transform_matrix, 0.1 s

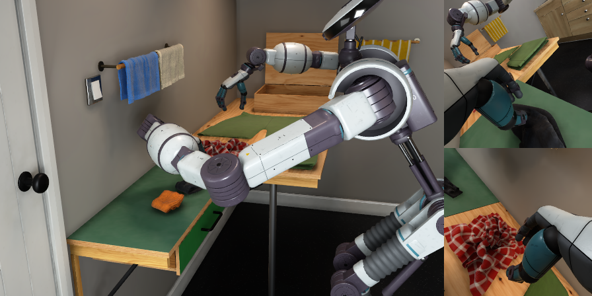R 676 -465 981, -1 0 -100, 91 42 -1, 60, tips 21 17 153, 30 98 154, 6 98 154. L 692 33 861, -13 -26 -96, 44 85 -29, 30, tips 22 -33 153, 30 -82 154, 6 -83 154. Base. Camera 105 1658 1491, 27 -91 -31, -96 -28 -2
right matrix: -0.424 0.906 -0.008 0.676 0.906 0.424 -0.003 -0.465 0.001 -0.009 -1.000 0.981; gripper: 0.060; thumb: 0.021 0.017 0.153; index: 0.030 0.098 0.154; middle: 0.006 0.098 0.154
left matrix: -0.887 0.444 -0.127 0.692 0.462 0.848 -0.259 0.033 -0.007 -0.289 -0.957 0.861; gripper: 0.030; thumb: 0.022 -0.033 0.153; index: 0.030 -0.082 0.154; middle: 0.006 -0.083 0.154
base: 0.000 0.000 0.000

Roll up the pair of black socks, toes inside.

right matrix: -0.424 0.906 -0.008 0.675 0.906 0.424 -0.004 -0.465 0.000 -0.009 -1.000 0.981; index: 0.029 0.098 0.154
left matrix: -0.887 0.448 -0.115 0.703 0.463 0.855 -0.235 0.063 -0.007 -0.262 -0.965 0.860; gripper: 0.031; thumb: 0.022 -0.031 0.153; index: 0.030 -0.084 0.155; middle: 0.006 -0.084 0.154
